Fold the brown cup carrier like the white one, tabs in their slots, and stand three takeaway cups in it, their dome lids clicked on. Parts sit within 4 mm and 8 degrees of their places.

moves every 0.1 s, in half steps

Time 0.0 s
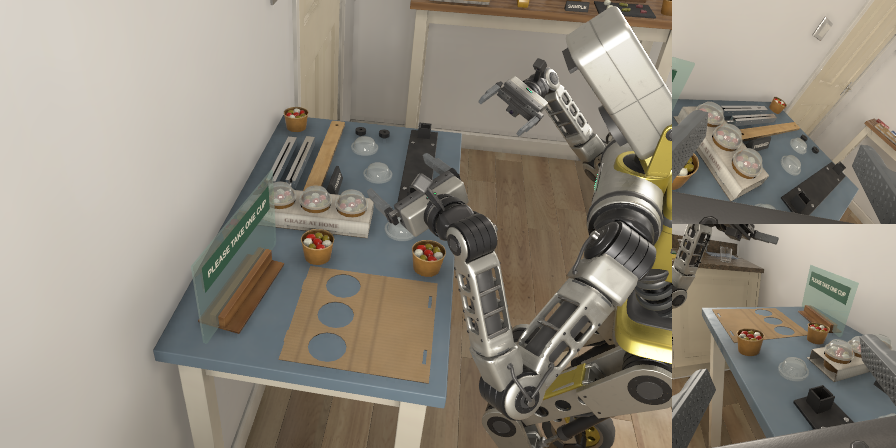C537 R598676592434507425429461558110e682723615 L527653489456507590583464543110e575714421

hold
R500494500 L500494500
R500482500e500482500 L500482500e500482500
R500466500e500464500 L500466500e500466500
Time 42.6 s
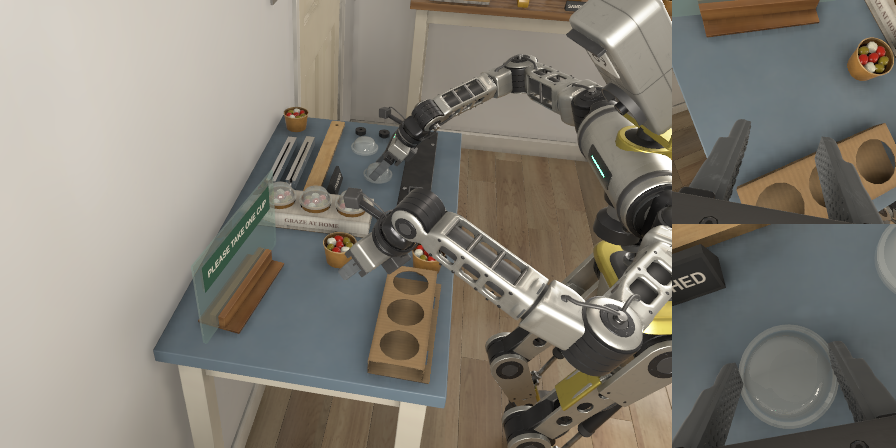C537 R527724606448584515528500596066e618665631 L508677454464582544571494570050e587655395

R500496498
R497482494500498500500
R494466485500494500497
R488452457500486500496
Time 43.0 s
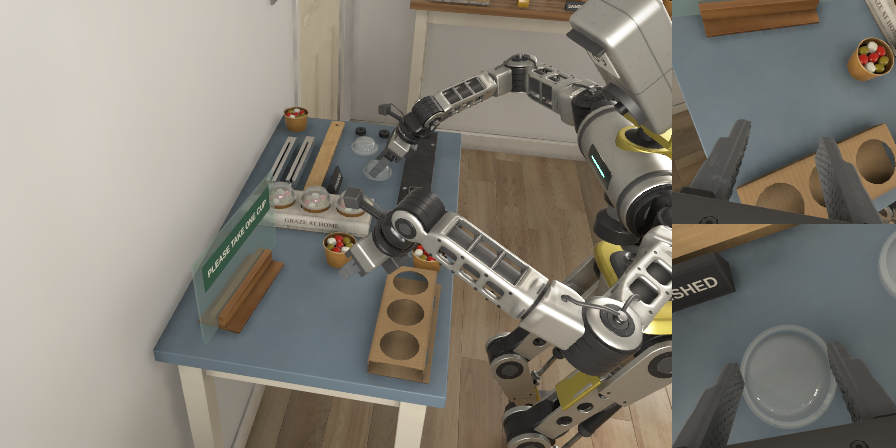C537 R526721604447584514526500597064e618665631 L508677454464582544571494570050e587655395

R480444430500480500508
R476442419500476500508
R475444415500476500500
R475452411500476500500e446490476
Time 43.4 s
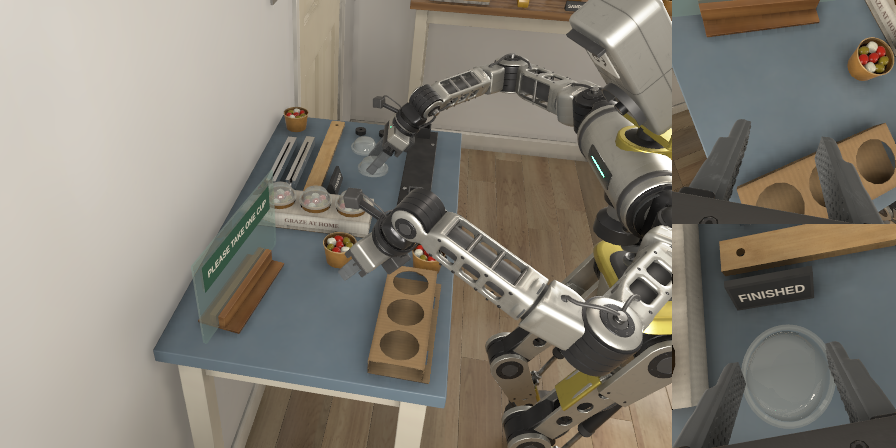C537 R521708588446584505509500600062e609664628 L508677454464582544571494570050e587655395

R472462407500474500500
R470472403500474500508
R471482399500474500500
R471492399500476500500
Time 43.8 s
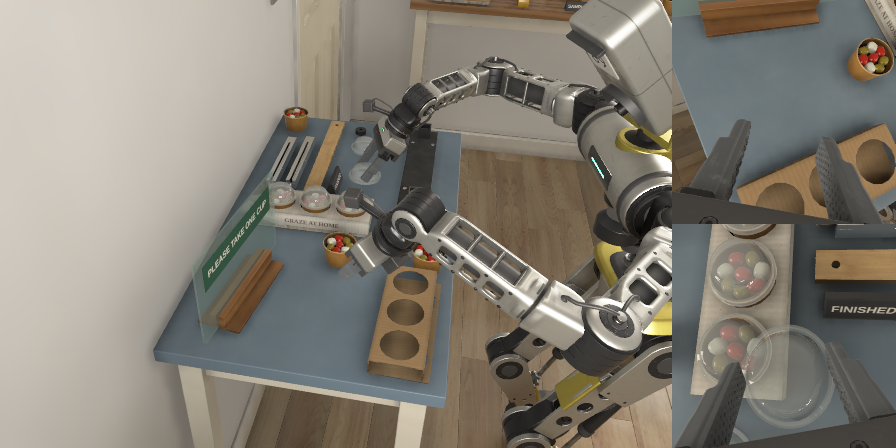C537 R515702566446584495490500599061e596663620 L508677454464582544571494570050e587655396

R471498399498476500500
R471502399498476500500
R471504399500476502500
R473510399500476502508
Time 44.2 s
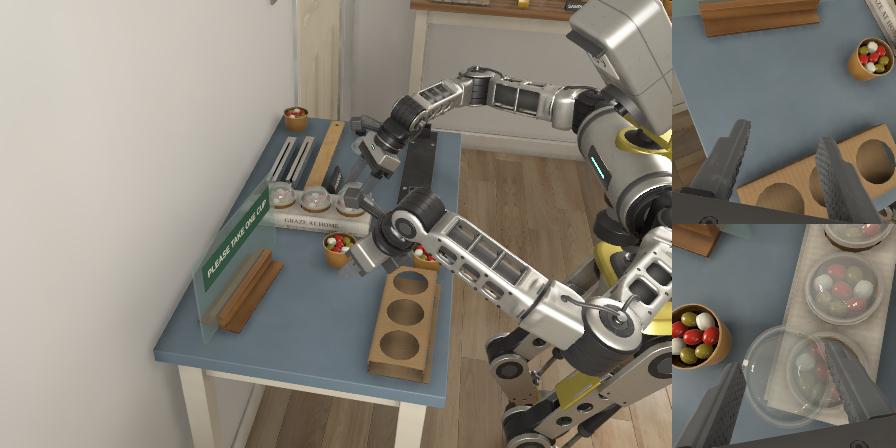C537 R509702544448584485471500596061e583665607 L508677454464582544571494570050e587655396

R473516401500476500500e457500438
R474522405500476500500e460506433
R475522411500478500500e466510434
R482522434500482500500
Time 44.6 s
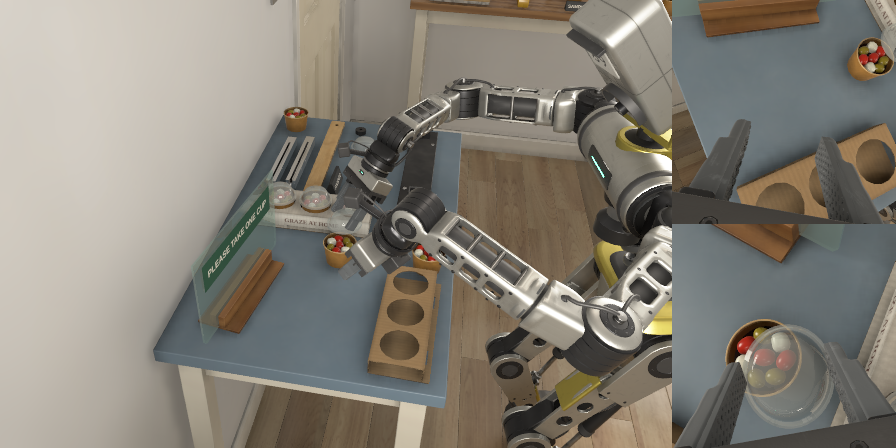C537 R503706523452584476455500589060e574666592 L508677454464582544571494570050e587655396

R490518461498490500500
R496510484498496500500
hold
R500500500500500502508
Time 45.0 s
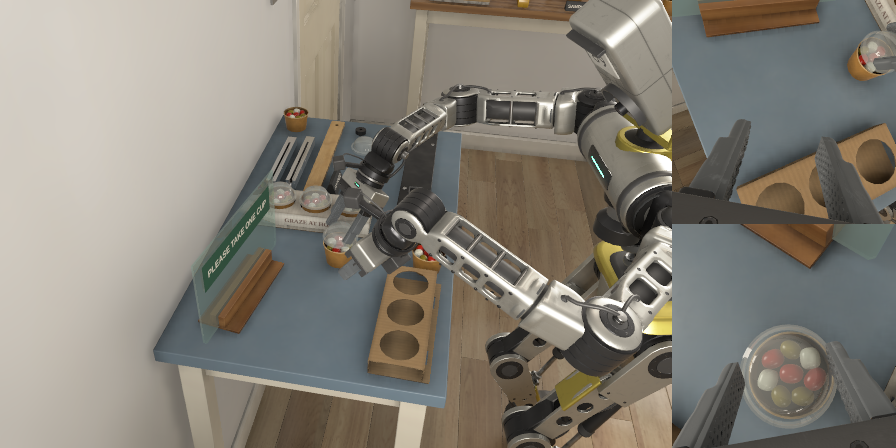C537 R501709517453584473450500587063e572667588 L508677454464582544571494570050e587655396

R500500500500500500508
hold
R500498500500500500508
hold
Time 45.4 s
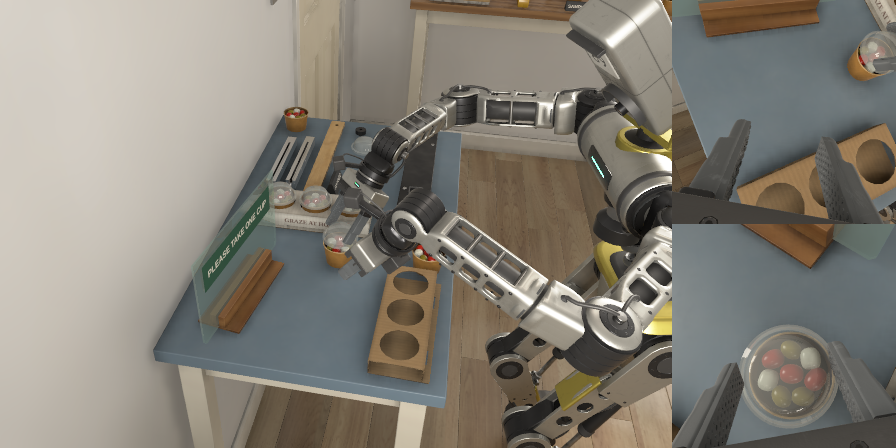C537 R501709517453584473450500587065e572667588 L508677454464582544571494570050e587655396

hold
R498500502500500500508
hold
R500500500
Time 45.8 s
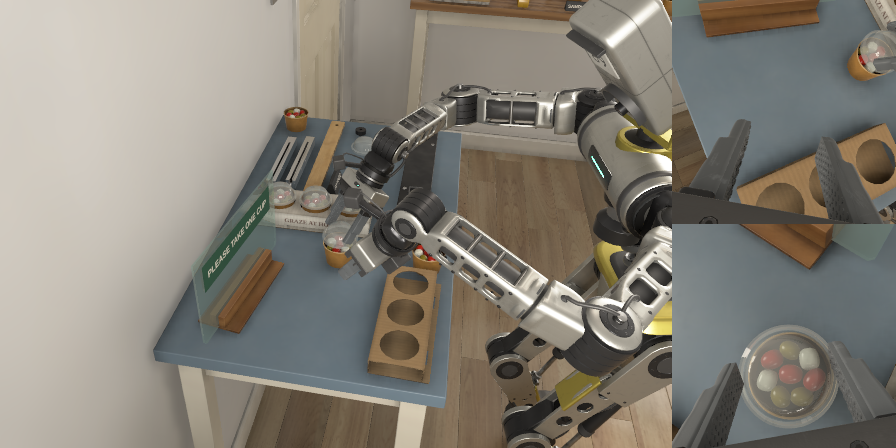C537 R501709517453584473450500587065e572667588 L508677454464582544571494570050e587655396

R500506502495500497500
R499514506487500494500
R499516506487500492500
R500512500
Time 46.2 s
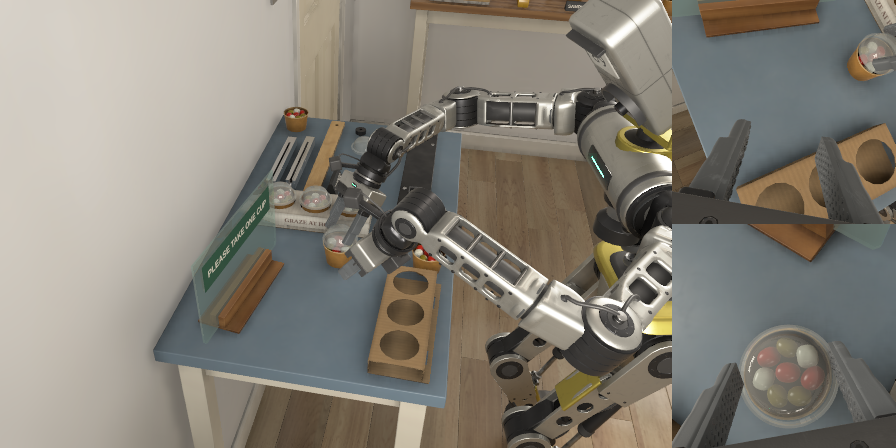C537 R501711518457584467450509586065e573669590 L508677455464582544571494570050e587655396

R501506496
R503506495502500502500
R503506495507500505500
R501508496511500506500
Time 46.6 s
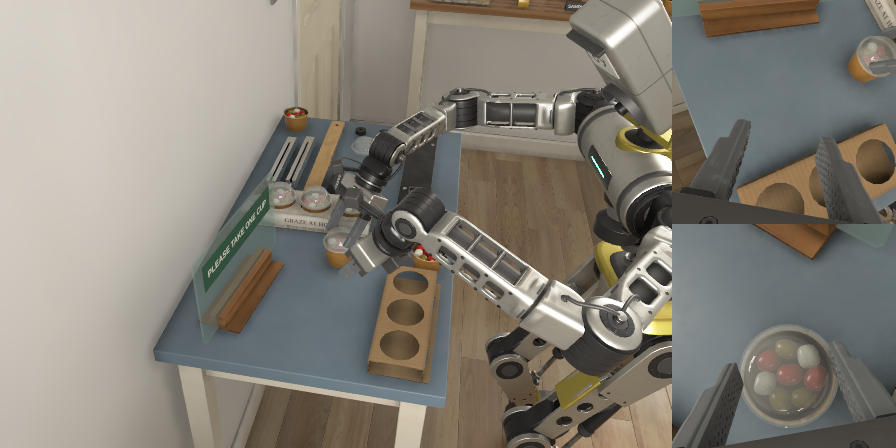C537 R502712517455584470450504587065e573670589 L508677454464582544571494570050e587655396

R502508498511500506500
R500506500
hold
hold
R500512500
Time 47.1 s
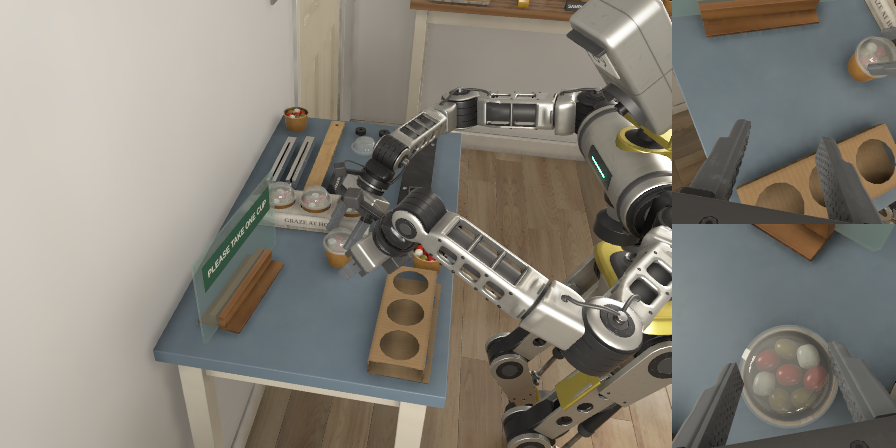C537 R502713517452584473450500587065e573669589 L509677454464582544571494570050e587655396

R500518500
R500524500
R500528500
R500528500
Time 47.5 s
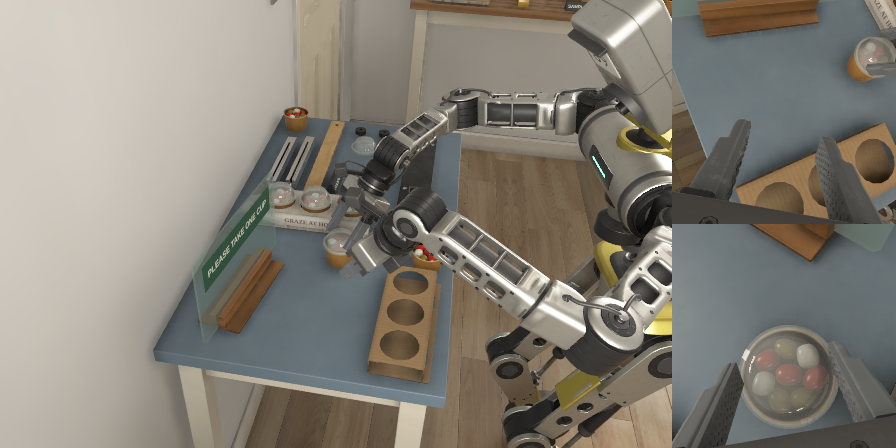C537 R502713517451583472450500587065e573670589 L509677455464582544571494570050e587655396

R500526500
R500516500
R500504500
R500488500
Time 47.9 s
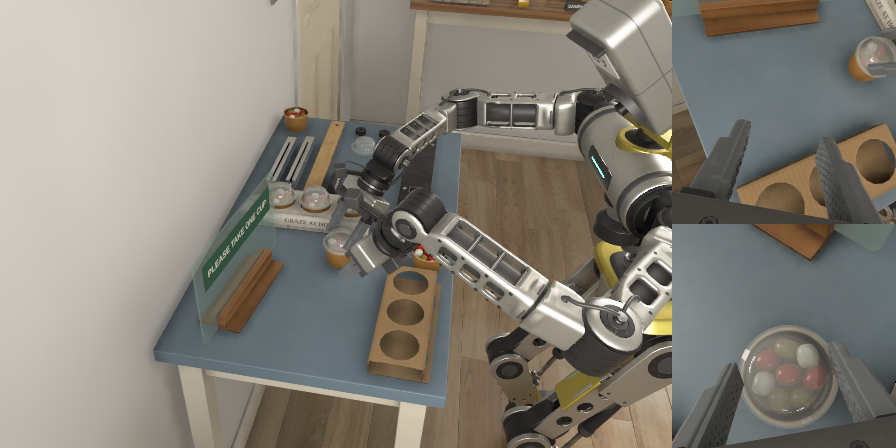C537 R502713517453584473450500587065e573670589 L508677454464582544571494570050e587655395

R500470500
R500462500
R500472500
R498486500
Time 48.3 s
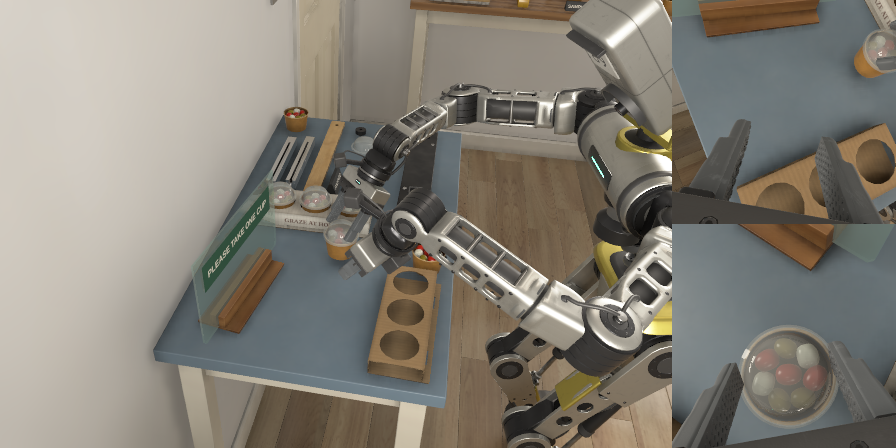C537 R502707517453584473450500587065e572667589 L508677454464582544571494570050e587655396

hold
hold
R507490491500498500500
R517478477500496500500
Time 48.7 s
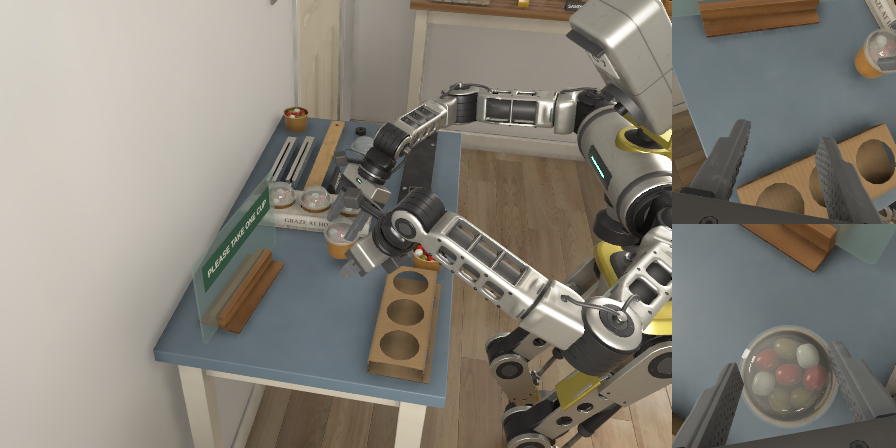C537 R503705516453584472449500586065e572666588 L508677455464582544571494570050e587655396

R530468453500492500500
R543466433500488500500
R549472422500488500500
R553480420500488500500
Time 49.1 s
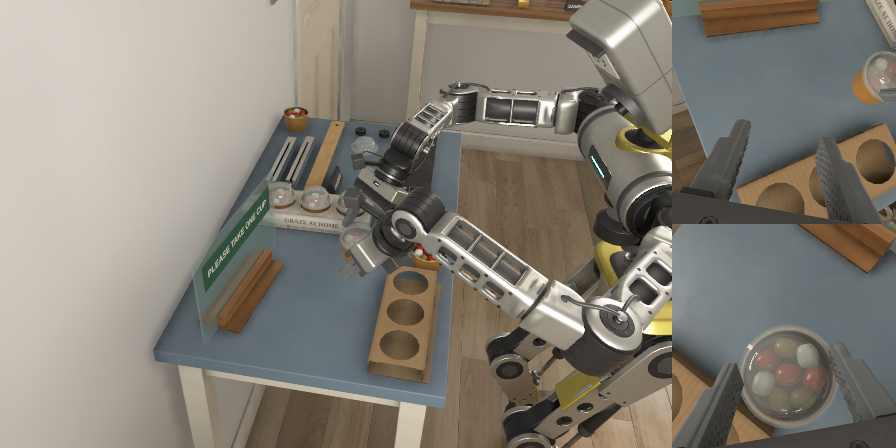C537 R512699501455584469443500582065e570663583 L508677454464582544571494570050e587655396

R555488419500486500500
R553496418500486500500
R553502418500486500500
R555504417500486500500
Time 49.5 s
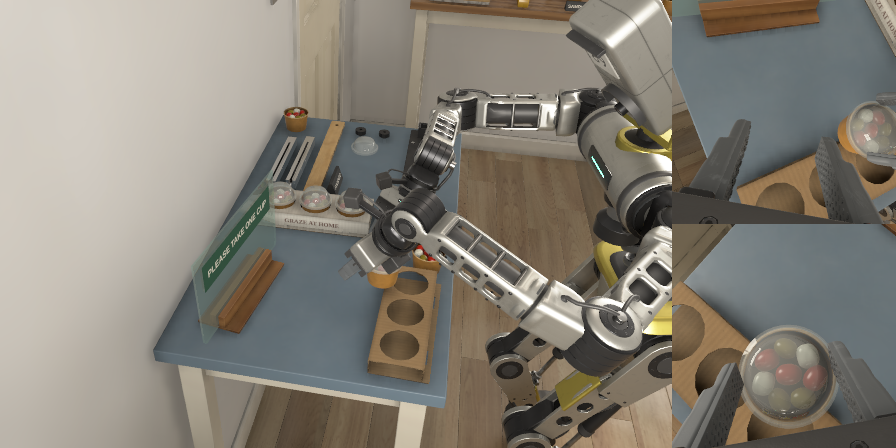C537 R524698483459584464434500575065e567663572 L508677454464582544571494570050e587655396

R553506420500488500500
R548510426500488500500
R535514446498490500500
R520516471
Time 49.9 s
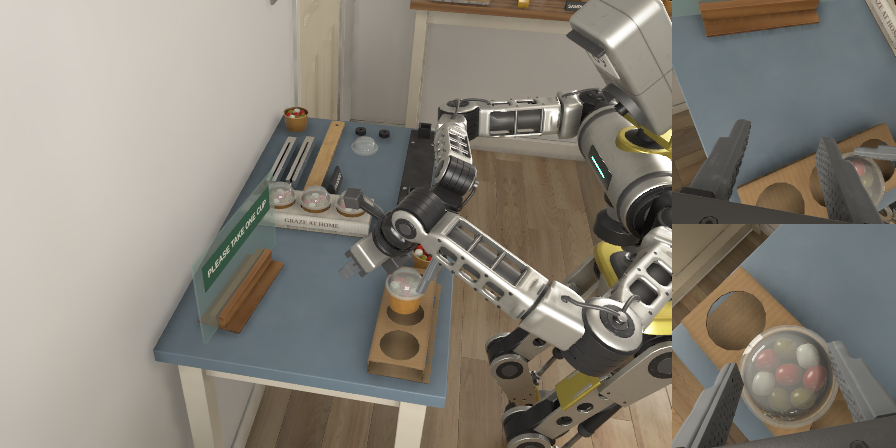C537 R533701469462584461429500570065e566664562 L508677454464582544571494570050e587655396

R510510488500498500500
hold
R500500500
hold
R498502500
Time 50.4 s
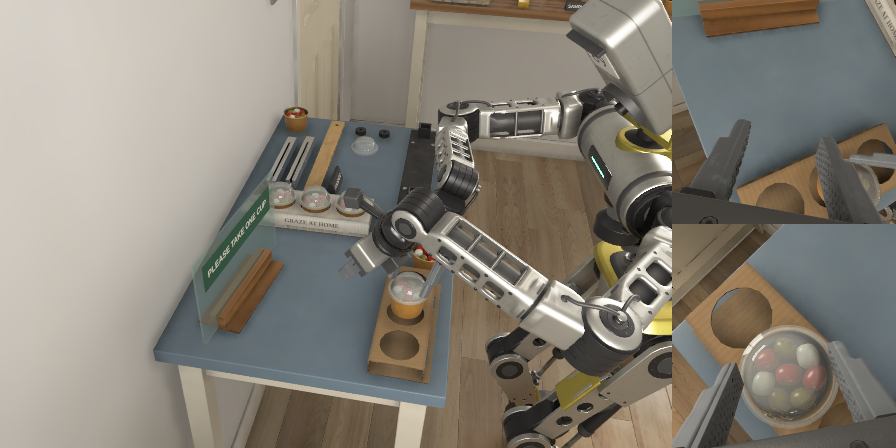C537 R534701468462584461428500570065e566664560 L508677454464582544571494570050e587655396

R498516500
R498532500
R498542500
R500542500
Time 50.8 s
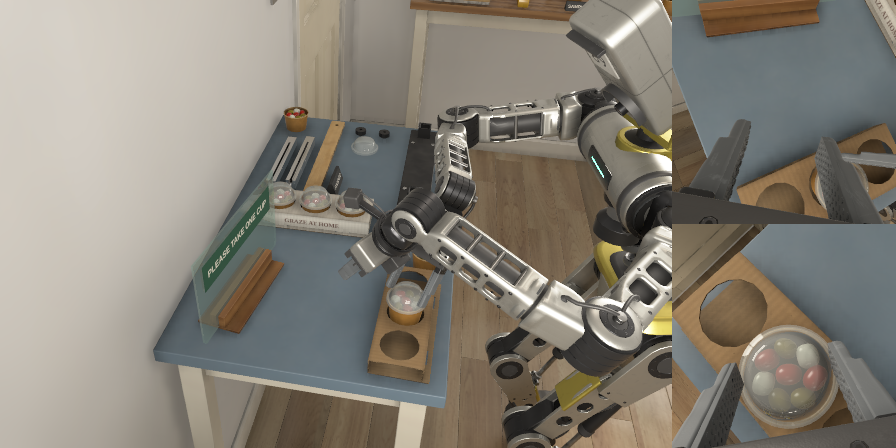C537 R533709468462584461428500570065e567667560 L508677454464582544571494570050e587655396

R500534500
R500524500
R500512500
R500504500
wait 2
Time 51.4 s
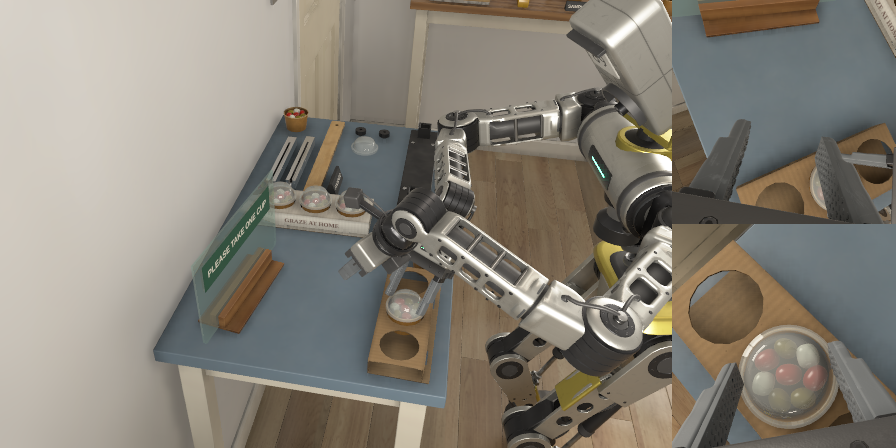C537 R533713468462584461428500570065e567670560 L509677454464582544571494570050e587655396

R500504500500500498513 L500500500500500500528
hold
hold
hold
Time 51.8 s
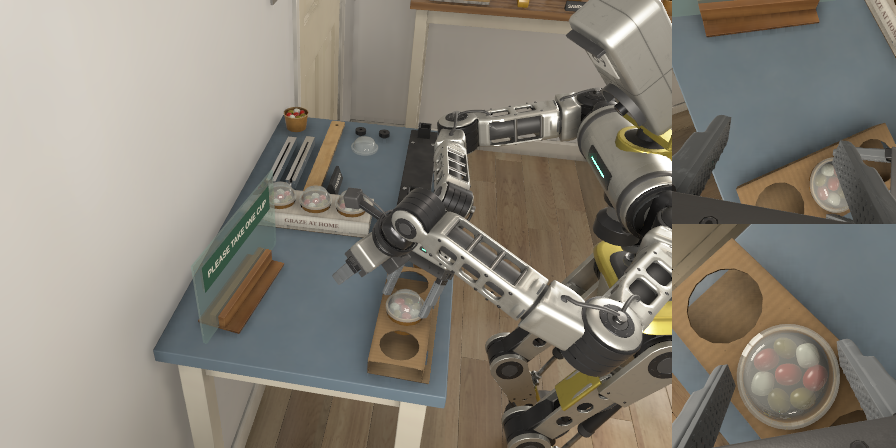C537 R533713468462584461428500570078e567671561 L508677454464582544571494570078e587655396

R500488502
R499468504
R494452525 L504498512
R485448561e498466553 L511496531500502500500
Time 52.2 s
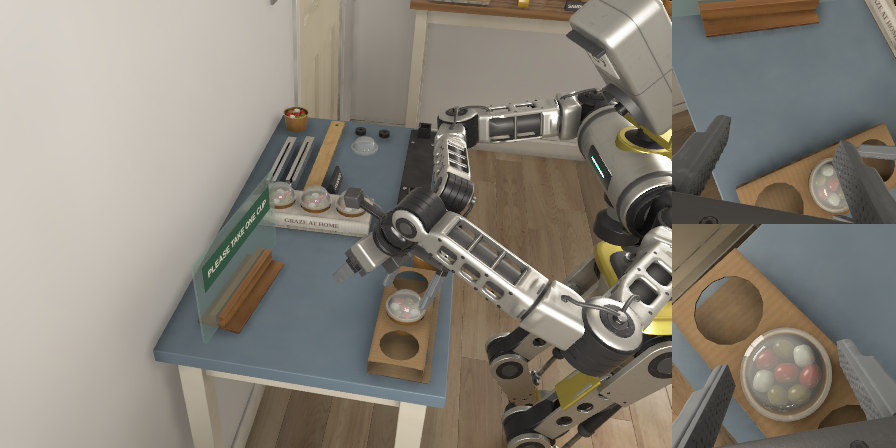C537 R533707470462584461428500570078e567668563 L509677455464582544571494570078e587655396

R478452586500502500500 L521494558498504500500
R476456597 L531492584498504500500
R476462599 L536490598498504500500
R474468601 L539490601498506500500
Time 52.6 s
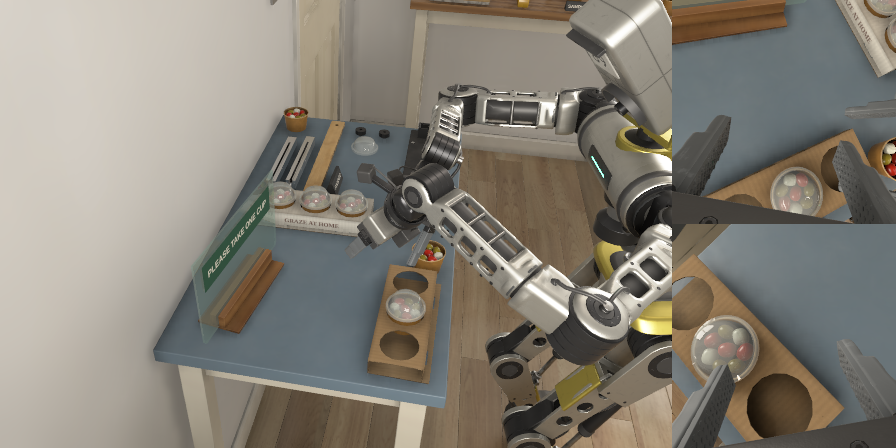C537 R528698488462584461429500570078e569662581 L514675469465582544573494568078e583654400

R475478603502502500500 L539494603498506502500
R473488605 L537496604498504502500
R473494607 L537498604500504500500
R473498607 L537498604500506500500
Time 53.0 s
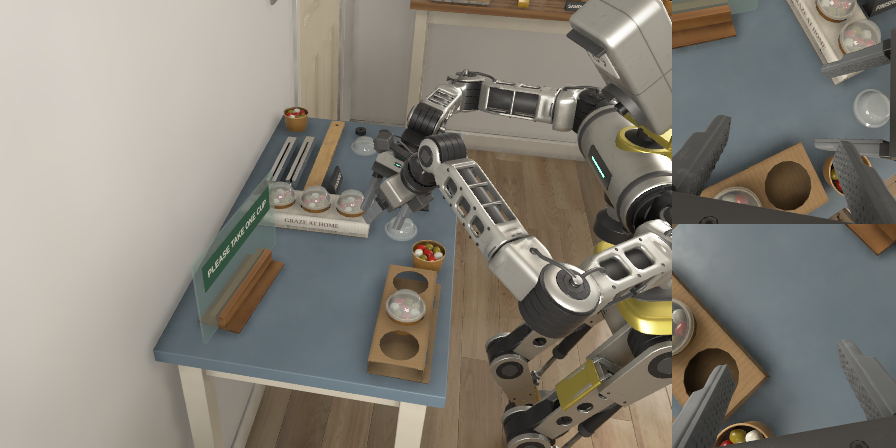C537 R522694514461584462429500571078e576662598 L523674495466583544576496565078e575651410

R475502605500502500500 L539504601498506500500e469482561
R475502603 L538514597498506500500
R474504601 L533528590498506500500
R476506597 L530544583498506502500
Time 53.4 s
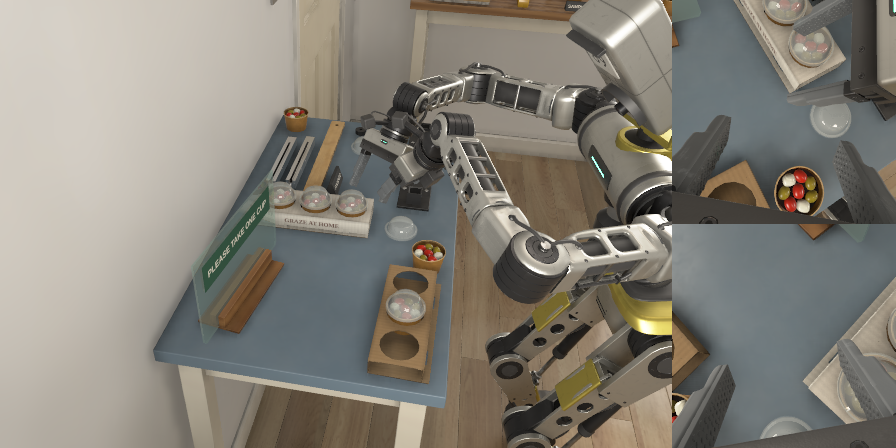C537 R516694537461584462430500571078e585663610 L532677516467583545578498562078e569649425

R477508590 L527556571
R478510588500502500500 L523566559500504500500
R481510578 L520574552500506500500
R485508561 L517576546498506500500
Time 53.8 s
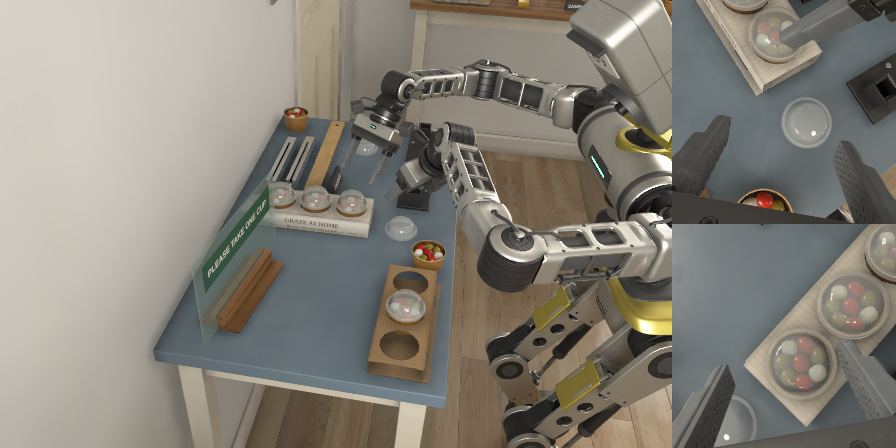C537 R512696556461584462431500572078e592664617 L537691530468583545581499559078e566655435

R489506538 L517576544
L516576542500504502500
L516568538500504502500
L513552531498504500500
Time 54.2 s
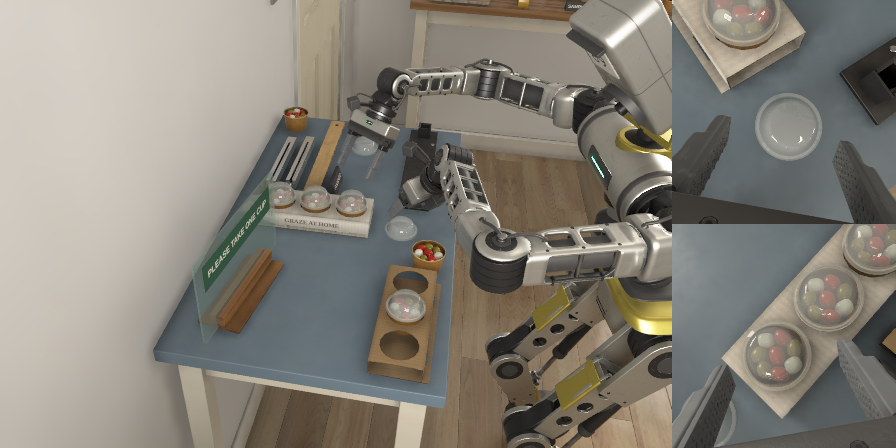C537 R510697561461584462431500572078e593664618 L540708540469584545582500557078e565663443

L507532519
R500500500 L503514508
hold
hold
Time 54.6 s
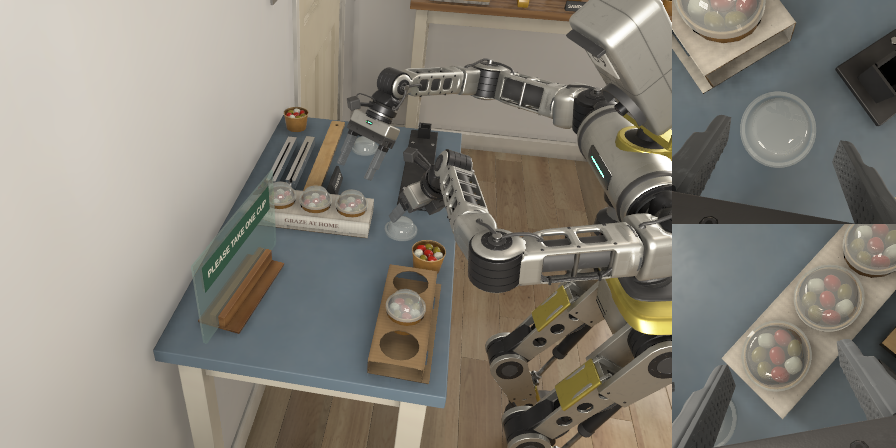C537 R510697561461584462431500572078e593664618 L541712542470584545583500556078e565665446

hold
hold
hold
L498498498
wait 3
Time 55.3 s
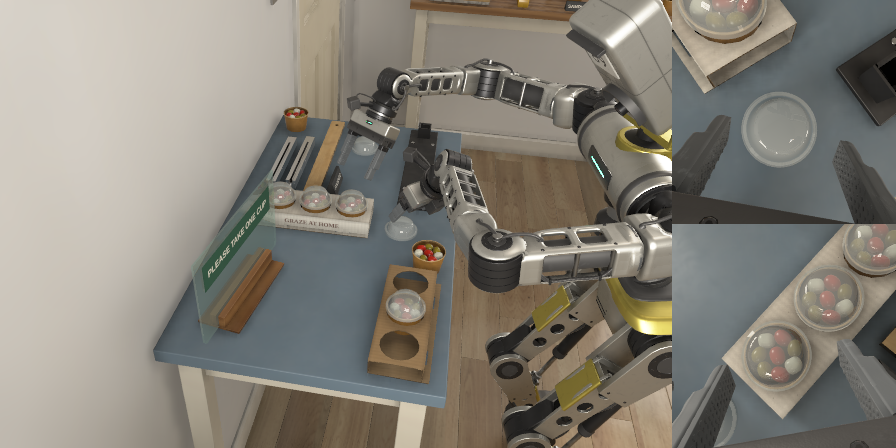C537 R510697561461584462431500572078e593664618 L541712542470584545583500556078e565665446

L493514507500500500494
L486528516
L485540522
L489546520
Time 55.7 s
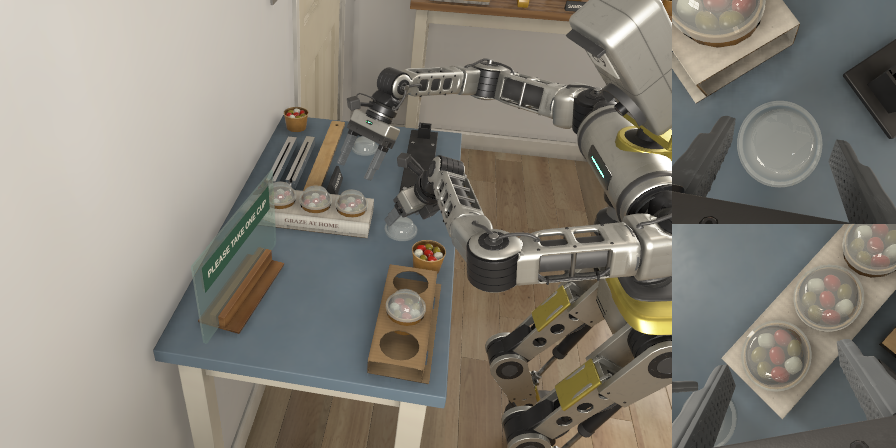C537 R510697561461584462431500572078e593664618 L538718546470584545583500556072e565668449

L494542511
L495532505
L498518502
hold
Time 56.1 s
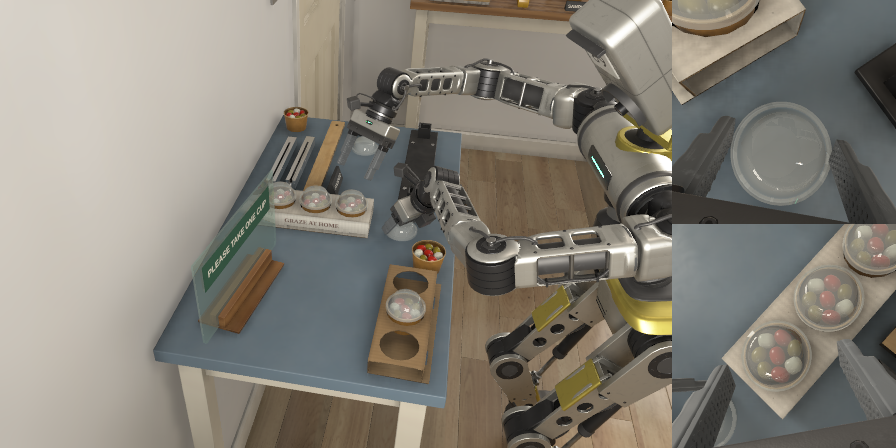C537 R510697561461584462431500572078e593664618 L538724547470584545583500556072e566672451

hold
L500500500500500500497
L500500500500500500496
hold
L500500500500500500497
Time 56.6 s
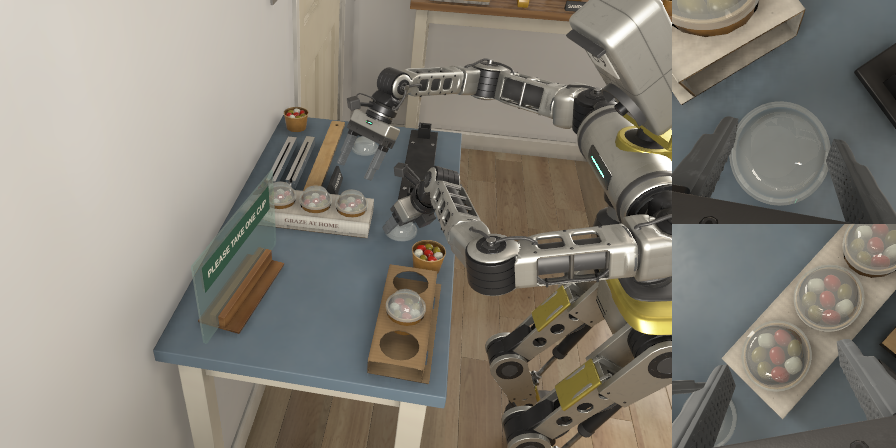C537 R510697561461584462431500572078e593664618 L538724547470584545583500556068e566672451

hold
L500500500500500500497
hold
hold
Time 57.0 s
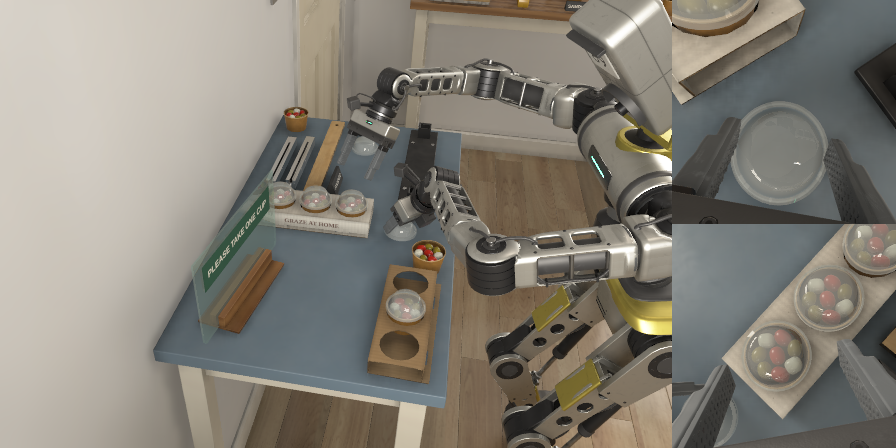C537 R510697561461584462431500572078e593664618 L538724547470584545583500556064e566672451

L500496498
L501478494500500500497
L504458487500500500496e495472482
L512436468500498500508e495460464
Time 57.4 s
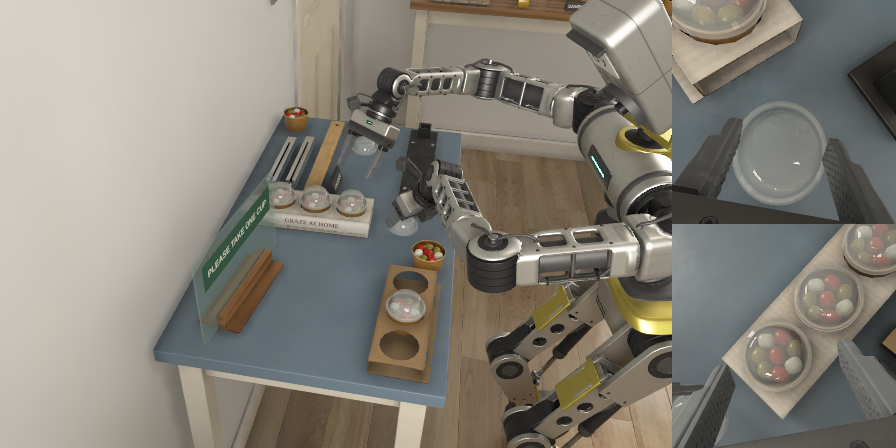C537 R510697561461584462431500572078e593664618 L538718544470584545583500556062e565669449

L520426445500498500508e498458442
L527438423e505466421
L531460411e513478409
L534484402e523492406
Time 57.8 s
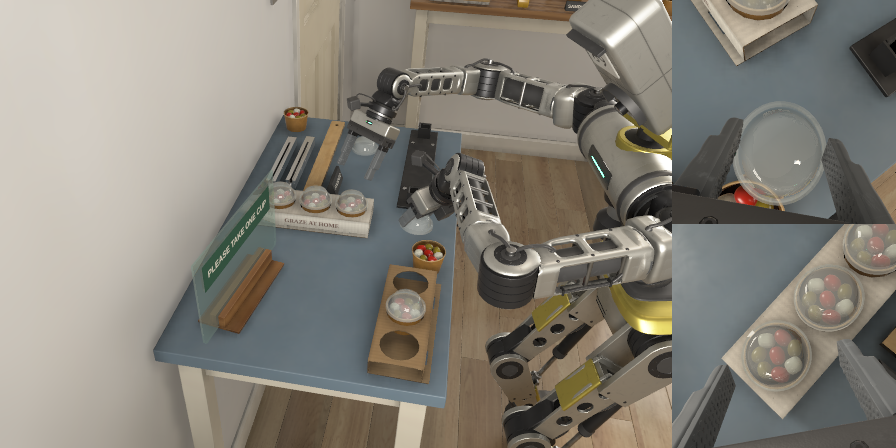C537 R510697561461584462431500572078e593664618 L545706527469584545583500556061e566662433

L533502404500498498500e531502405
L526514428500498498508e528506427
L518518455e520506455
L509512478
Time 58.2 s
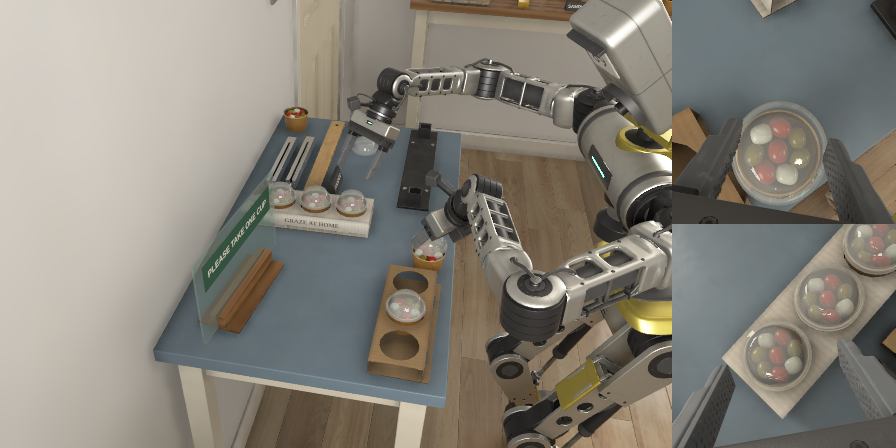C537 R510697561461584462431500572078e593664618 L549708513469584545582500557062e572662417

hold
L500502500500500500508
hold
L500500500500500500508
hold
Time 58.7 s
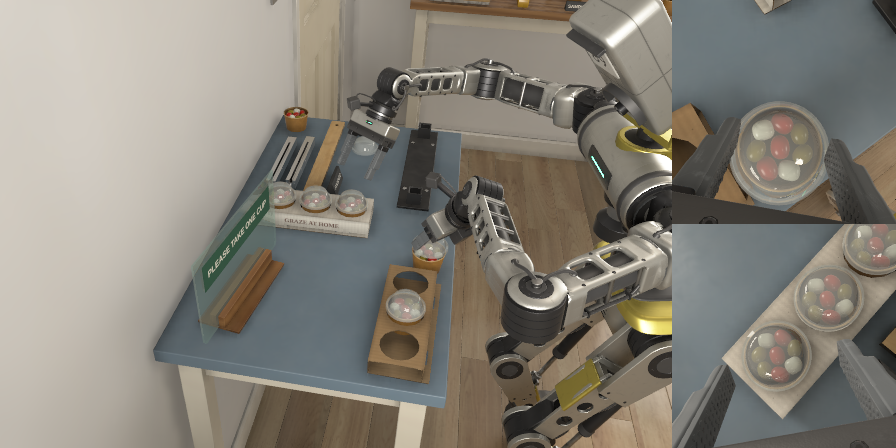C537 R510697561461584462431500572078e593664618 L550709513469584545582500557064e572663416

L500500500500500500508
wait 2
L501508504495500509500
L503514508490500516500
L503512506492500511500
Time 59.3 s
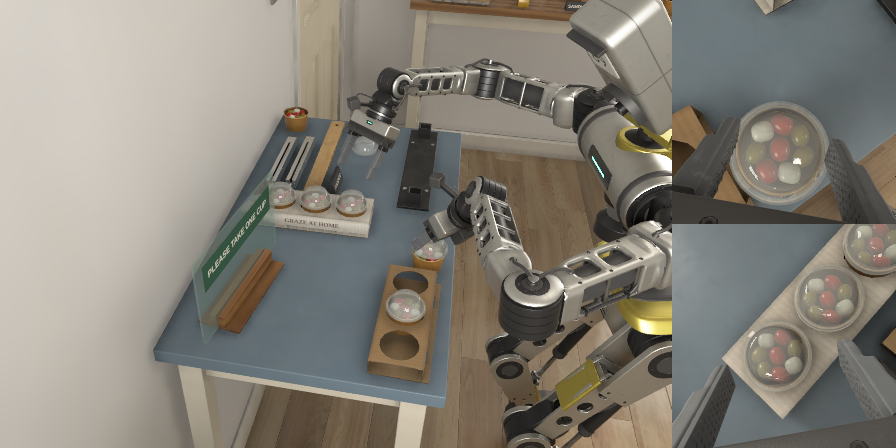C537 R510697561461584462431500572078e593664618 L550710514464584542582507557065e571663419

L498508500
L496506499500500498500
L495506497503500495500
L497508496507500491500
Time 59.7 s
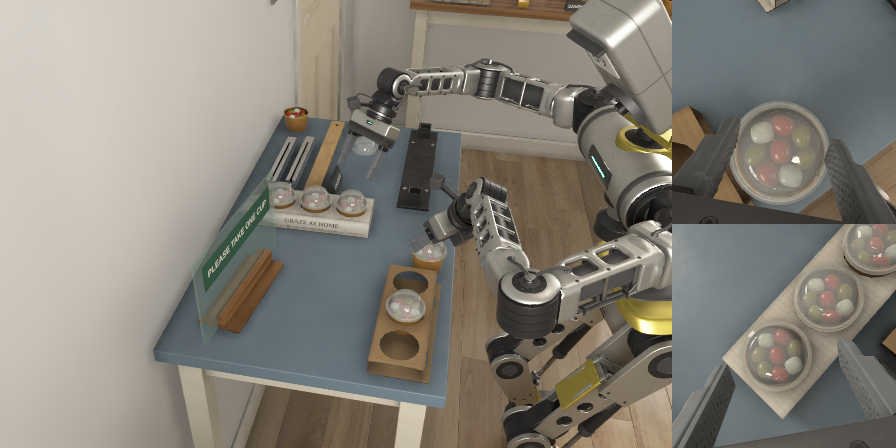C537 R510697561461584462431500572078e593664618 L549712514464584541582507557065e571664419

L498508498508500489500
L498506498505500491500
hold
L500502500500500500500
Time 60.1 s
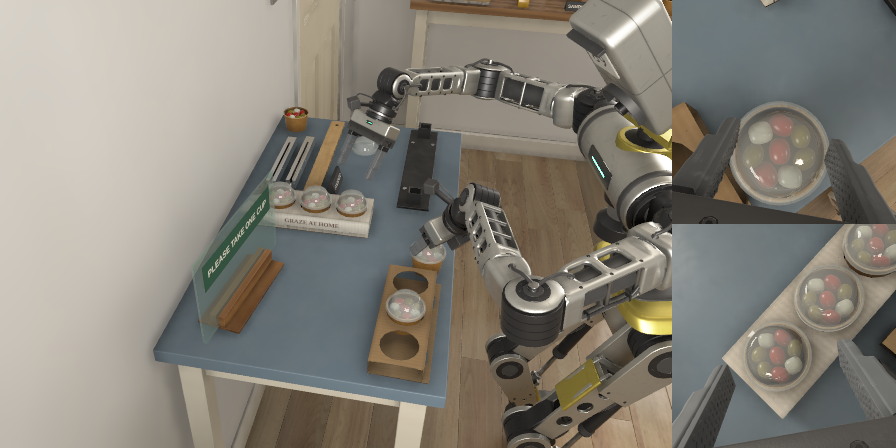C537 R510697561461584462431500572078e593664618 L549713513469584545582500557065e572665417

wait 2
L500508500
L500514500
L500520500
L500526500
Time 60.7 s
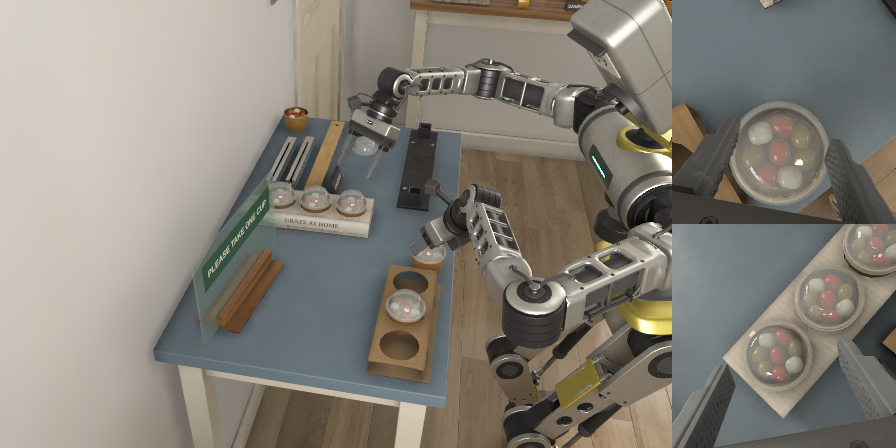C537 R511696561461584462431500572078e593664618 L549713513468583546582500557065e572666417

hold
hold
L500512500
L500500500
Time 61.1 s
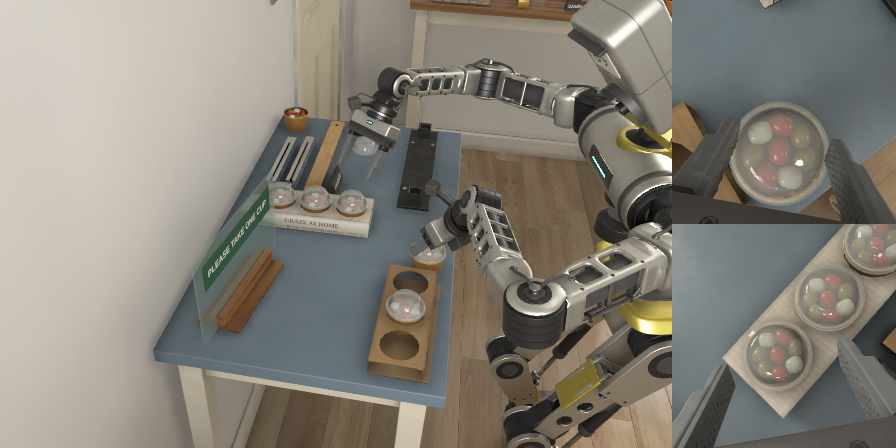C537 R511697561461584462431500572078e593664618 L549713513468583545582500557065e572666417

L500484500
L500468500500500500508
L500464500
L500472500
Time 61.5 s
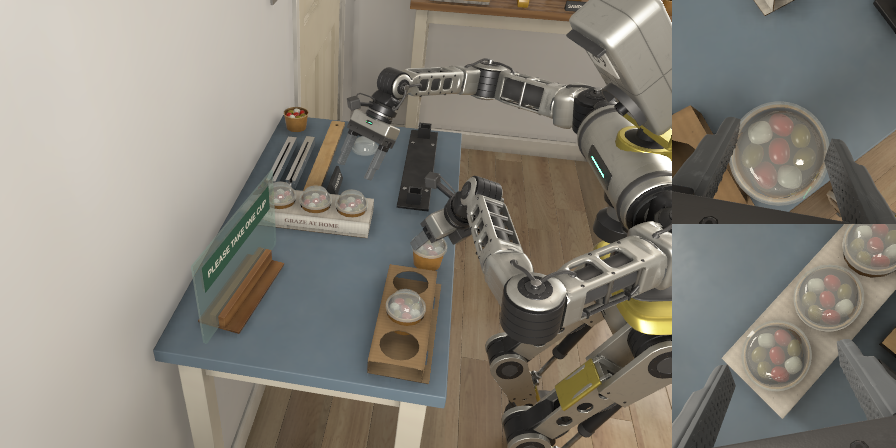C537 R510697561461584462431500572078e593664618 L549708513469584545582500557065e572663417

L500484500
hold
hold
hold
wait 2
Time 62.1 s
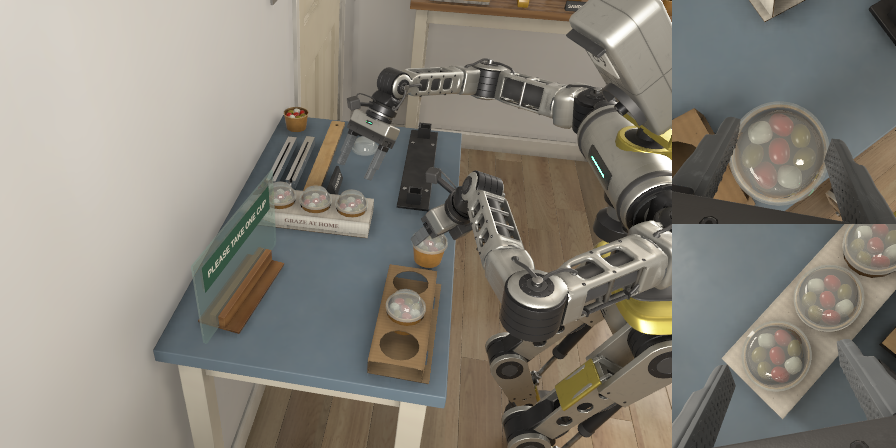C537 R510697561461584462431500572078e593664618 L549706513469584545582500557065e572662417

L497484492
L493466483e506476487
L489446465e514464472
L485434450
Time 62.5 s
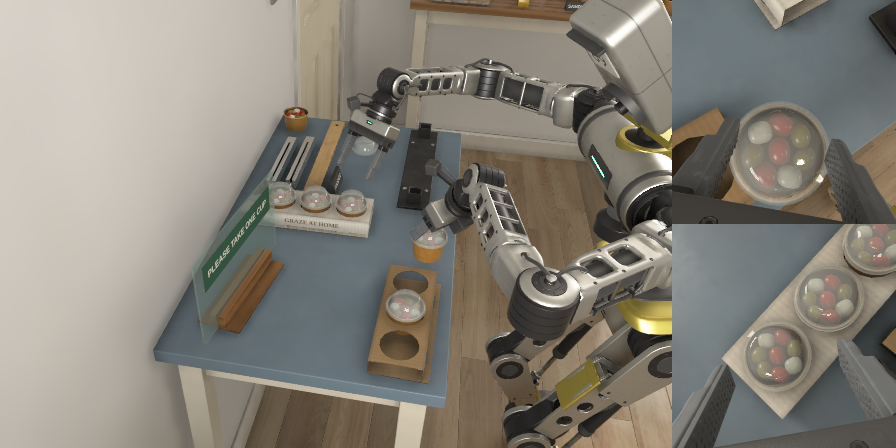C537 R510697561461584462431500572078e593664618 L547697508469584545582500557065e574657413

L480436434
L477446423
L473466415500502500500
L471484409
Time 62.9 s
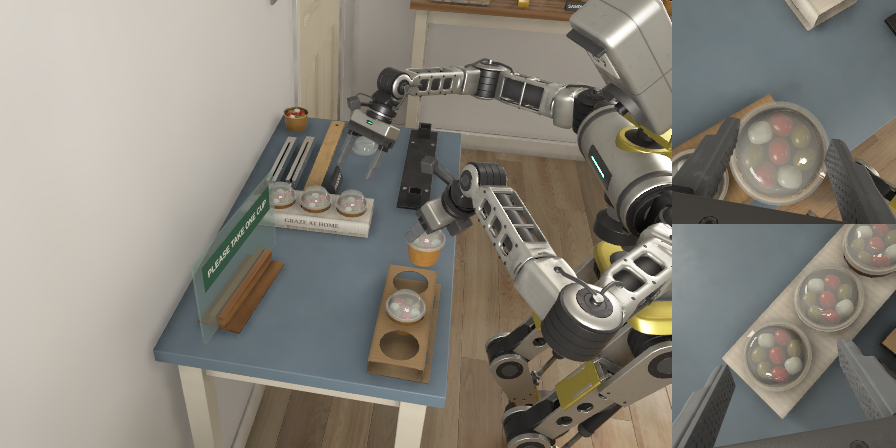C537 R510697561461584462431500572078e593664618 L542687490469584545583500556065e582654401

L470496405
L470500405
L470500407
L470502407e548502467
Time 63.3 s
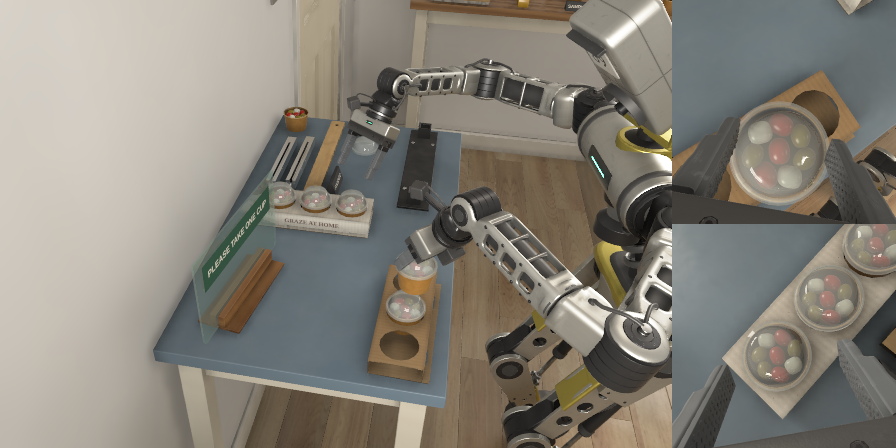C537 R510697561461584462431500572078e593664618 L535687470469584546583500556065e594656390

L470506407e544500471
L473514411498502500500
L477542427
L484564448
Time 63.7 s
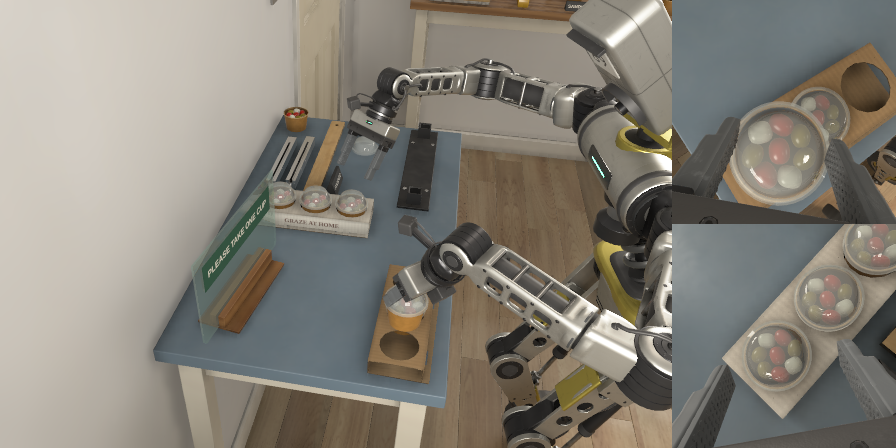C537 R510697561461584462431500572078e593664618 L530693452470584545583500555065e603657384

L492560471500500500500
L496542486
L497522494
hold
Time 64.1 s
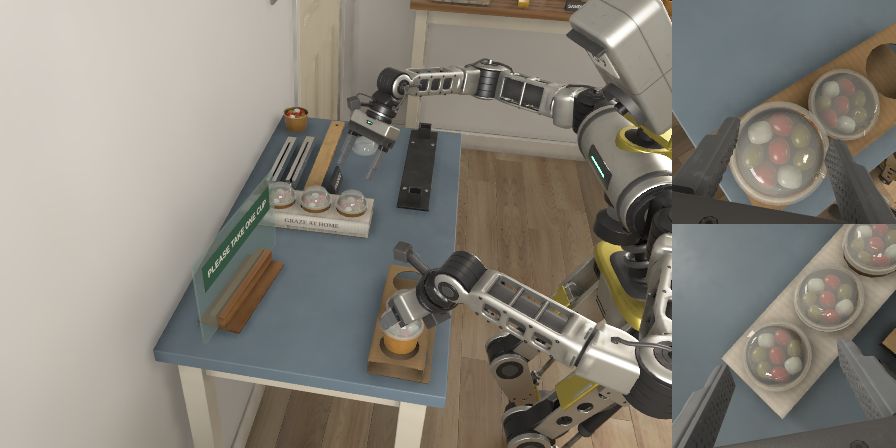C537 R510697561461584462431500572078e593664618 L529701449470584545583500555065e605660383

hold
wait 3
L502500502
hold
L500500500
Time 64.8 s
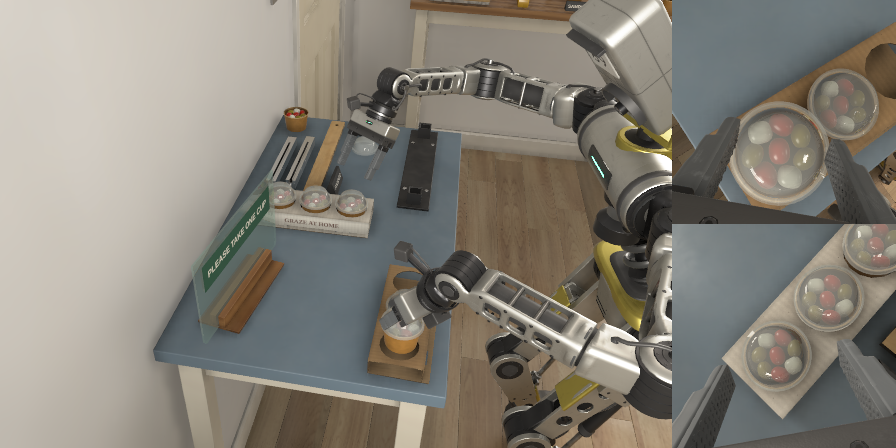C537 R510697561461584462431500572078e593664618 L529701449470584545583500555065e605660383

hold
hold
L500516502
L499532504
L498542502
